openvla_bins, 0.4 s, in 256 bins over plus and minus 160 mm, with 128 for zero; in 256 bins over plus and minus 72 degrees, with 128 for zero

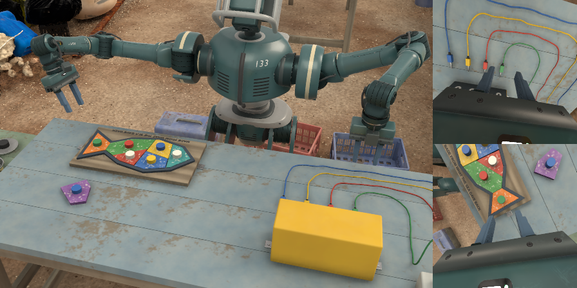R -464 -127 1533, 33 86 40, -49 52 -70, 44. L 415 41 1310, 0 80 60, 96 16 -22, 44. Base. Camera 980, -1 -80 -59

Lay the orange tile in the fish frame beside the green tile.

done
